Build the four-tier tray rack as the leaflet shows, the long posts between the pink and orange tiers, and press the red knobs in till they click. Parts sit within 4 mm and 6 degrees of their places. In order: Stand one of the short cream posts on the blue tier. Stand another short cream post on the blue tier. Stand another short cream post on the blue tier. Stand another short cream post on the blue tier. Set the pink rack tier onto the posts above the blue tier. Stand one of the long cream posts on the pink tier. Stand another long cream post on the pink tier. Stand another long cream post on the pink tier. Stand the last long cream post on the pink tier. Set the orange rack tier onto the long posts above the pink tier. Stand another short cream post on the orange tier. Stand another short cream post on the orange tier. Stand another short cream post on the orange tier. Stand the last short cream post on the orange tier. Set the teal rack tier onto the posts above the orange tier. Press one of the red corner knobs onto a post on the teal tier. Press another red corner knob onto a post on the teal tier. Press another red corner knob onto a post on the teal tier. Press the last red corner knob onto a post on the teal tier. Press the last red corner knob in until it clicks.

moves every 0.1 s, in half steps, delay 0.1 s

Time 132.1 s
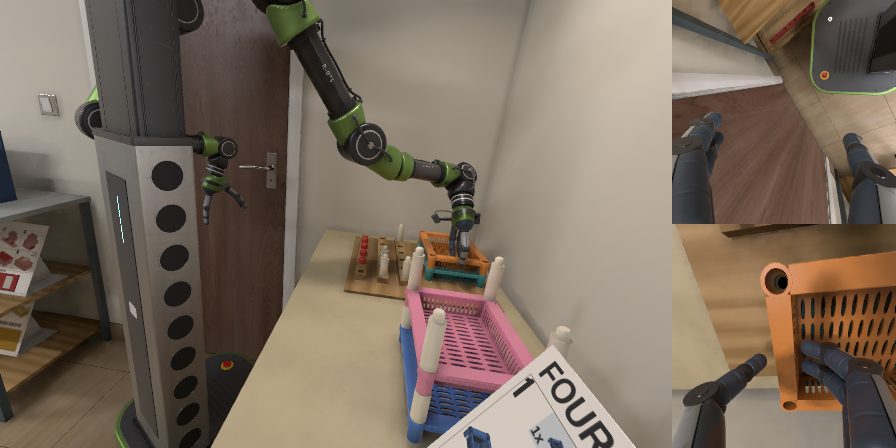C518 R598585460509599491513508599037t500472645i512527646m488527647e517509453 L405585526521596520432529433126t500575645i512426647m488426647e345510467

hold
Rt500504500i500497500m500496500
Rt500512500i500489500m500488500
Rm500488500
Rt500512500i500489500m500488500
Rt500502500m500500499
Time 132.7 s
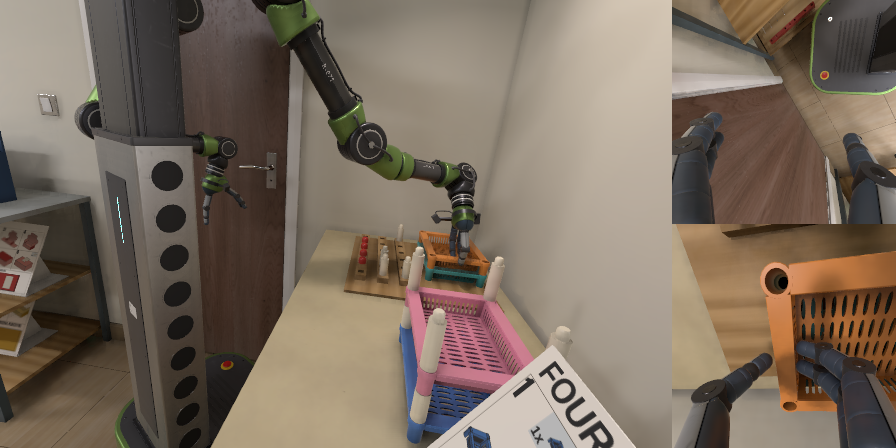C518 R598585460509599491513508599021t500481645i512520646m488519647e517509453 L405585526521596520432529433126t500575645i512426647m488426647e345510467

Rt500509496i500494498m500492497
Rt500519490i500488494m500484493
Rt500526486i500482491m500479491
Rt500524487
R499492501504502498500t500524488i500481492m500478491
R499484501510502498500
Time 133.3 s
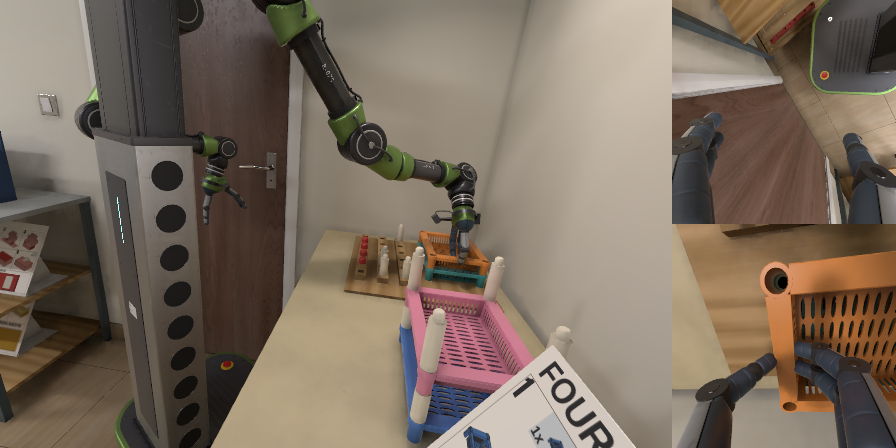C518 R598584460509599492513507599016t500484644i512517646m488517646e517509453 L405585526521596520432529433126t500575645i512426647m488426647e345510467

R499478499514500496500
R497476497515500498500
R497474497517500496500
R497472497517500499500
R497464497514500499500t500521490i500479491m500477490
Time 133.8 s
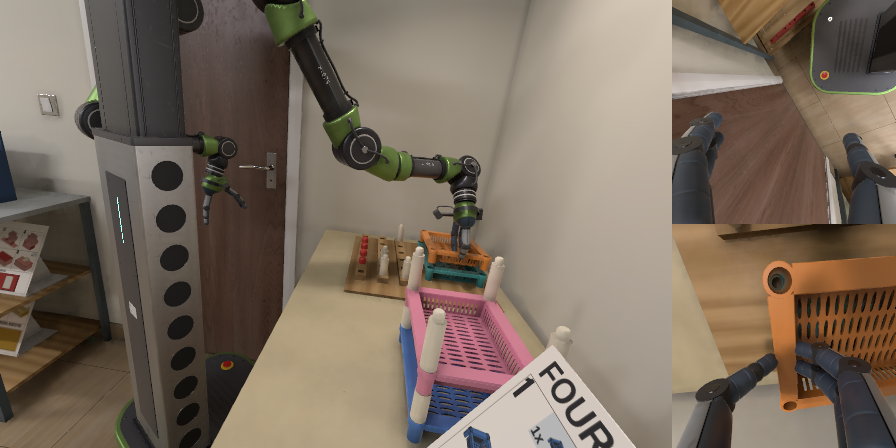C518 R598580460511599502514497599016t500485643i512518646m488518647e514512450 L405585526521596520432529433126t500575645i512426647m488426647e345510467

R499454499510500498500
R497458500
R497466500503500500500
hold
R499488499
